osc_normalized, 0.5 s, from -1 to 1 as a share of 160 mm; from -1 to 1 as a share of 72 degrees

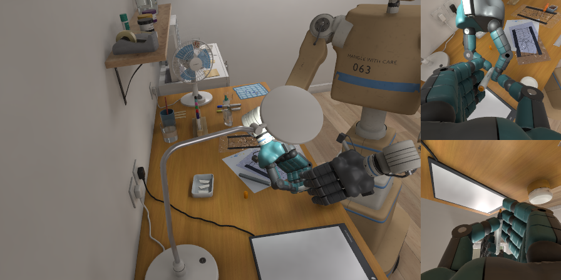R 632 -62 148, 18 65 -74, -98 20 -6, 4, tips 0 7 168, 43 36 184, 14 36 184, -14 36 184, -43 36 184. L 612 8 194, 7 -76 -64, -97 9 -21, 30, tips 0 30 180, 43 -26 183, 14 -26 183, -14 -26 183, -43 -26 183. Camera 1360 292 882, -60 -59 -54, -64 76 -11

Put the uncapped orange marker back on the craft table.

[0.057, -0.517, -0.025, 0.013, 0.156, -0.253, 1.00, 0.000, 0.000, 0.000, 0.000, 0.000, 0.000, 0.000, 0.000, 0.000, 0.000, 0.000, 0.000, 0.000, 0.000, 0.000, 0.009, 0.143, 0.135, 0.000, 0.000, 0.000, 0.62, 0.000, 0.000, 0.000, 0.000, 0.000, 0.000, 0.000, 0.000, 0.000, 0.000, 0.000, 0.000, 0.000, 0.000, 0.000]
